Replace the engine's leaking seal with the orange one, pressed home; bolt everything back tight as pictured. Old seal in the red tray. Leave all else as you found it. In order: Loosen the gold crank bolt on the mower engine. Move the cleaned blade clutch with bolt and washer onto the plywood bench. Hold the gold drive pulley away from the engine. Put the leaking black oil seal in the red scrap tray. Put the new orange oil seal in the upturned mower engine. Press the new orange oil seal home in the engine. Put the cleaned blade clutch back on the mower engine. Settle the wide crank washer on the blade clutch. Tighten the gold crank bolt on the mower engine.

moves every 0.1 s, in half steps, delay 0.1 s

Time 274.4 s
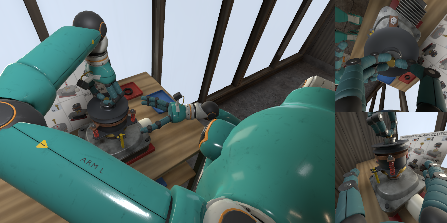C546 R489625366401506491491508599126t500419643i512579644m488579644e613657368 L459607363500600500413500550009t500516629i512492630m488488630e451556290

L504500501500608500500
L504500501500606498500
L504500499500606498500i500504498
L504500499500608500500
L504500499500608500500e500500500
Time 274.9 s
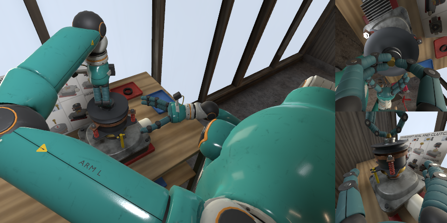C546 R489625366401506491491508599126t500419643i512579644m488579644e613657368 L458607363500600500495500600009t500516629i512493630m488488631e450559290

L505500497500608500500
L505500497500606500500
L505500497500606498500
L505500495500608498500
L505500495500608500500
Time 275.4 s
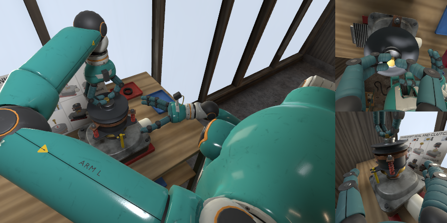C546 R489625366401506491491508599126t500419643i512579644m488579644e613657368 L458607364500600500581500558009t500516629i512492630m488488631e450561291

L503500495500606500500
L503500495500606498500
L501500494500606498500
L501502494500606500500
L501502494500606500500t500492495i500504499m500509495
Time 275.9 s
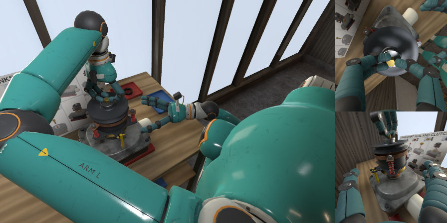C546 R489625366401506491491508599126t500419643i512579644m488579644e613657368 L459607364500600500593500463009t500516629i512492630m488488631e450563291

L500502494500606498500
L499502496500606498500
L499502496500606500500
L499502496500600500500
L499500498500562500500
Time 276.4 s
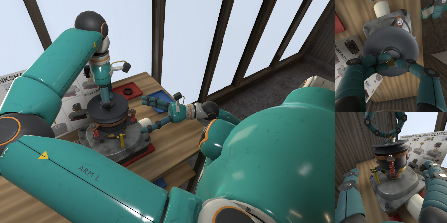C546 R489625366401506491491508599126t500419643i512579644m488579644e613657368 L459607364500600500520501402009t500515629i512492630m488487631e450565291

L499500498498522500500
hold
hold
L499502498500498500500t500494497i500503499m500508496
L499502498500490500500t500498499i500501500m500503499
L499502498500452500500t500501500i500499500m500499500
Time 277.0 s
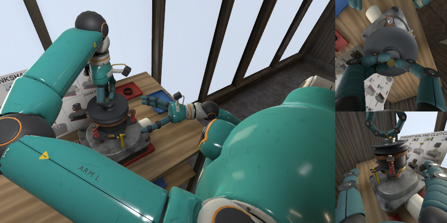C546 R489625366401506491491508599126t500419643i512579644m488579644e613657368 L459607363500600500501500400009t500515629i512492631m488487631e450565291

L497502497500414500500t500502500i500498500m500498500
L496502499500394500500t500504500i500496500m500497500e501488496
L496500499498390500500t500505500i500495500m500496500
L497500497500390500500t500506500i500486500m500493499
L497502497500390502500t500503500i500486500m500495499
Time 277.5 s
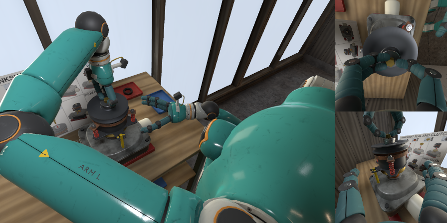C546 R489625366401506491491508599126t500419643i512579644m488579644e613657368 L459607364500600500567500426015t500519629i512489630m488484631e450563291

L496500499500390502500
L500498500500392500500i500498500
L502500500500394500500
L500500500500394500500i500503500
L500500500500394500500
